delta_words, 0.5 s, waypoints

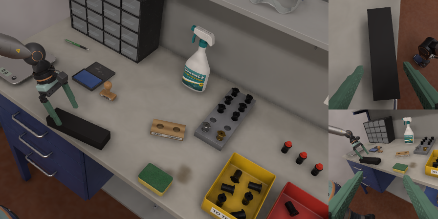R 32 640 181, -13 28 95, 95 31 4, 80. L -237 844 749, 36 92 -17, -42 -1 -91, 80. Camera 917, 8 72 69, 99 -11 0

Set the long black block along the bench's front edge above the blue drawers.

R right 0 L right 37 down 42 near 19 tipaway 0
